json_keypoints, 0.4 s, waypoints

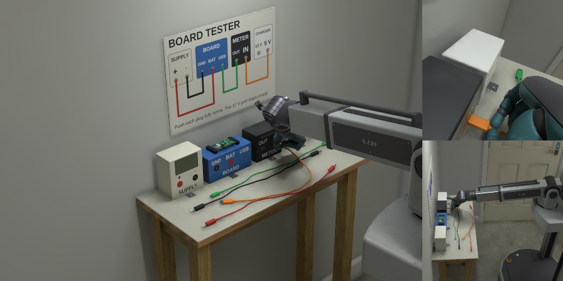R 722 -206 35, 36 4 -93, -11 -99 -9, 0, tips 17 39 103, 20 54 103, 7 33 78, -8 29 70, -17 30 62. Base. Camera -550 1185 1041, 67 -58 -46, -67 -74 -4
{"arm": {"points": [678.4, -211.2, 146.4, 723.2, -196.0, 35.7, 721.1, -215.8, 33.9], "thumb": [17.0, 39.2, 103.2], "index": [19.8, 54.3, 102.7], "middle": [6.5, 32.9, 78.0], "ring": [-8.1, 29.3, 70.4], "little": [-17.0, 30.4, 61.9]}, "base": [0.0, 0.0, 0.000]}

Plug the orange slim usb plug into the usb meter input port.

{"arm": {"points": [682.5, -211.2, 146.6, 727.1, -195.7, 35.8, 725.0, -215.6, 34.0], "thumb": [18.0, 37.4, 104.2], "index": [19.2, 55.5, 102.7], "middle": [6.5, 34.7, 81.0], "ring": [-8.1, 30.0, 72.7], "little": [-17.0, 31.2, 66.1]}, "base": [0.2, 0.0, 0.000]}
